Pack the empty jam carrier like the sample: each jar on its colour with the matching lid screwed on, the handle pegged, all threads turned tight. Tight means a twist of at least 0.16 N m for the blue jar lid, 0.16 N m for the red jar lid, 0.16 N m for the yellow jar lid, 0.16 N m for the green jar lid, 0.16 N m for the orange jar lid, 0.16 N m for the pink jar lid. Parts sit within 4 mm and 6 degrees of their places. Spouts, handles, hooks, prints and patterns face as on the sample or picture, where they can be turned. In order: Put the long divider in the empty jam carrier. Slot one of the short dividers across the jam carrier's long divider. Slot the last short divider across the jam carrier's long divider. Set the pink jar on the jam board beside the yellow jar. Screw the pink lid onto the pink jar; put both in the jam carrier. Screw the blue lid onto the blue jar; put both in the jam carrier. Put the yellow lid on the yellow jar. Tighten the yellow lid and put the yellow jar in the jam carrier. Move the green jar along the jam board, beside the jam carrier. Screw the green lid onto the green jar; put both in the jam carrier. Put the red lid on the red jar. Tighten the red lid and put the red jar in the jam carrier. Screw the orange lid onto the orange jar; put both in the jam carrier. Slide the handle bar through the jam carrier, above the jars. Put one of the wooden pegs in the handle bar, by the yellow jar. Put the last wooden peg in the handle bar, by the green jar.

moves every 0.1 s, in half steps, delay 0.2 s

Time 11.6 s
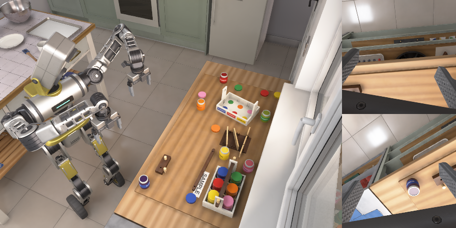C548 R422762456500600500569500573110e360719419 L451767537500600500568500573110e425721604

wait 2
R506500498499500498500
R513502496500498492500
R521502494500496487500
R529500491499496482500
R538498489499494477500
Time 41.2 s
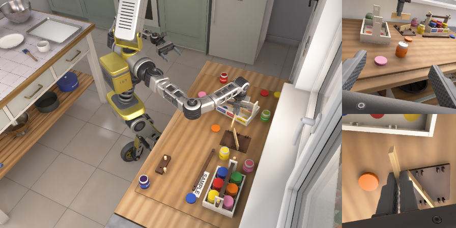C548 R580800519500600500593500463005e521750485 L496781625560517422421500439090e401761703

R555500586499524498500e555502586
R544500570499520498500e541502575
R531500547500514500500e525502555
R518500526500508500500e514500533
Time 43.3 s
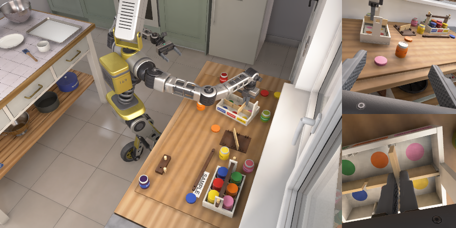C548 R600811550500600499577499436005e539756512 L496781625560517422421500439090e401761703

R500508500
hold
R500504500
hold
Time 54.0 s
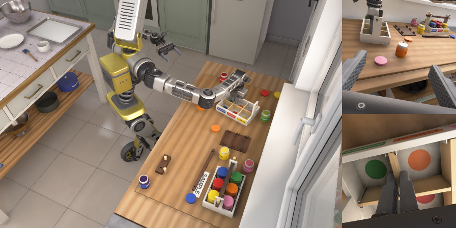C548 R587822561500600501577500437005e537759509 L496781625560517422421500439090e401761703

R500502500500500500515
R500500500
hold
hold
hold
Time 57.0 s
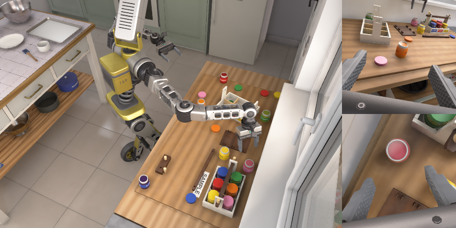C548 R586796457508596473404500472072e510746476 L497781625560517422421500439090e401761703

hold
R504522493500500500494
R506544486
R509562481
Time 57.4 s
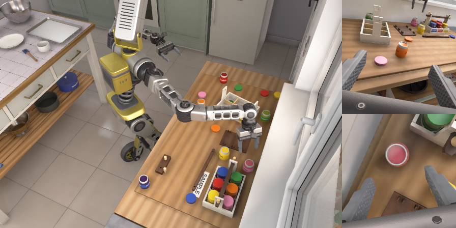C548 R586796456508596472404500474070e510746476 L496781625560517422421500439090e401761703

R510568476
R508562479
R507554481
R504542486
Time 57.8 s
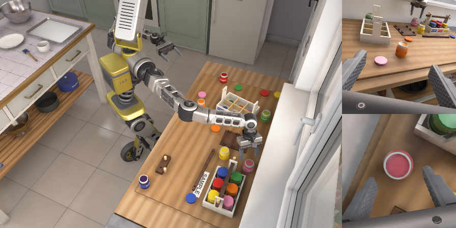C548 R588808452508596472403500474066e513748478 L496781625560517422421500439090e401761703

R503532489
R502522493
R503514495
hold
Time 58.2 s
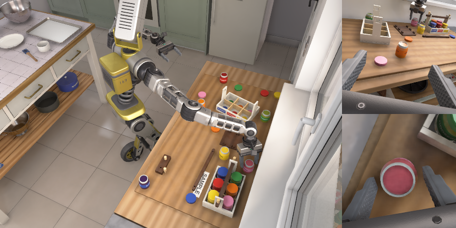C548 R589819448508596472403500474066e516750481 L496781625560517422421500439090e401761703

R500502500
hold
R500500500498500501460
R500500500498500501460
R500500500500500500460
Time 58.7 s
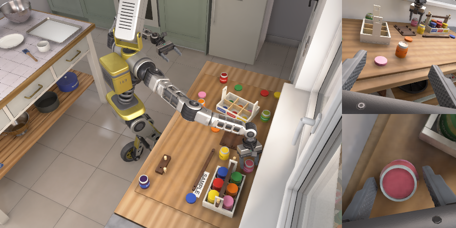C548 R589820448508596472404500474066e517751482 L496781625560517422421500439090e401761703

R500500500500500500490
R500498500500500500490
R500498500500498500490
hold
R500500500500500500500
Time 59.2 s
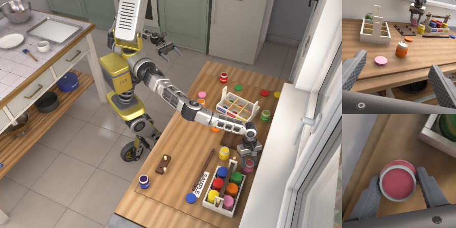C548 R589820448507596471403500474051e517751482 L496781625560517422421500439090e401761703

hold
hold
hold
R499482502500498500500
R494468508500494500500
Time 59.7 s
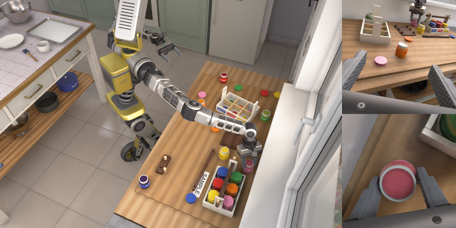C548 R589820448508596471404500473051e517751482 L496781625560517422421500439090e401761703

R475472528500484500500
R457486551500472500500
R451494554500470500500
R457500546500474500500
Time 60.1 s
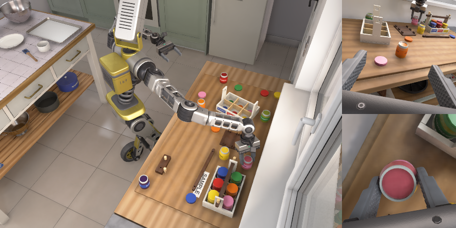C548 R586815452510595472406500465051e512748478 L497781625560517422421500439090e401761703

R472510533502482501500e471490486
R488518514501492502500e490506495
R497522503e504508501
R500518500
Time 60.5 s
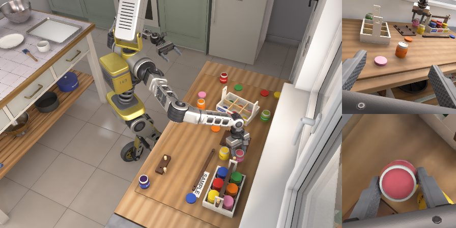C548 R578816461515596475414500449051e501742472 L496781625560517422421500439090e401761703

R500512500
hold
hold
hold
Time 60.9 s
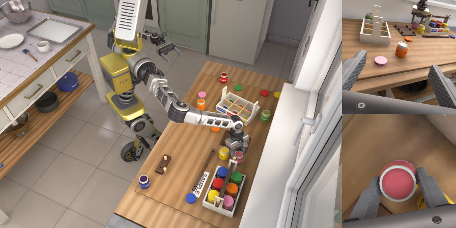C548 R578820461514595474414499449051e502743472 L496781625560517422421500439090e401761703

R500500500500500500515
hold
hold
hold
hold
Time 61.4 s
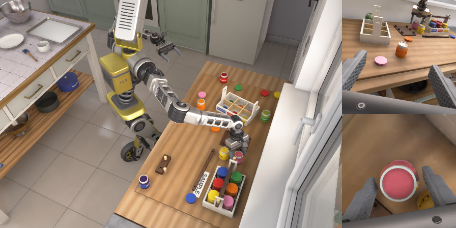C548 R578820461514595474414499449066e502743472 L496781625560517422421500439090e401761703

hold
R500482500
R501462502500498500500
R497448509502490499500
R492446523502478501504
R485458561503454503500
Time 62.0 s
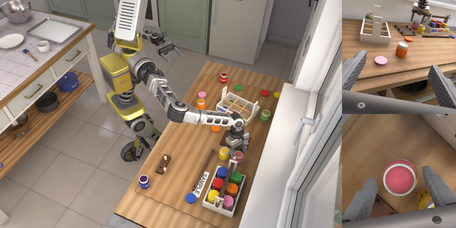C548 R578814461515596474415499448066e501742472 L496781625560517422421500439090e401761703

R475474597506434505500
R469486614506424507500
R466494617504422507500e484500494
R466498617502422508500e493508496
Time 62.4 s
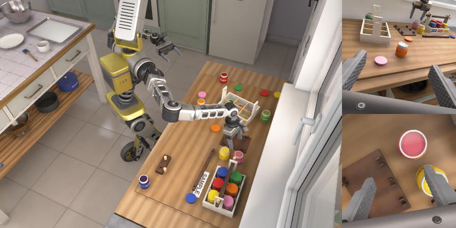C548 R574806477521597484441500420070e494739470 L496781625560517422421500439090e401761703

R464500617502422508500
R464502617503420510500
R463502615501422510500
R463502613498422509500
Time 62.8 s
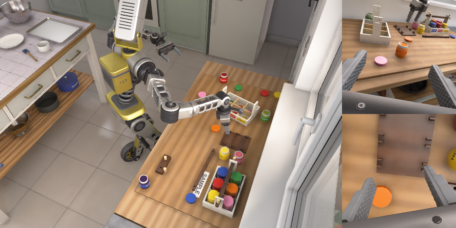C548 R566806502520598498497499400070e492739469 L496781625560517422421500439090e401761703

R463500613498422509500
R463500613498422507500
R463502613498422507500
R462502611495422506500
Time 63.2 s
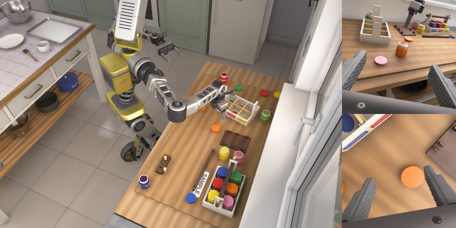C548 R559806525513599506547499412070e500742472 L496781625560517422421500439090e401761703

R462500611493422506500
R464500609493424504500
R464500609494424502500
R464500609494422502500e577532590
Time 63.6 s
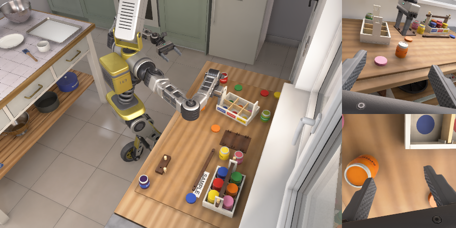C548 R550806552503600507592500461070e516749481 L496781625560517422421500439090e401761703

R465500606494424500500e570528602
R470498595494434500500e556522598
R475502578496446499500
R485500555498462499500
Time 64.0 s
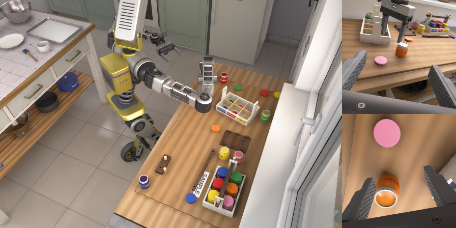C548 R543806573500600503599500512070e533757500 L497781625560517422421500439090e401761703

R489500533498476501500
R494500514
R499500504500498500500
hold
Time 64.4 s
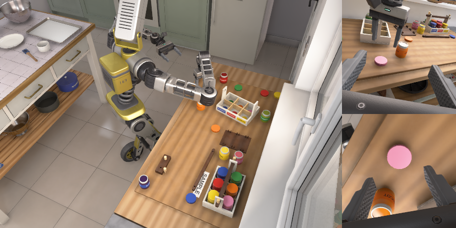C548 R539806586500600499590501543070e539759514 L496781625560517422421500439090e401761703

hold
R502526499502500499494
R501552498
R501568498
R502572499
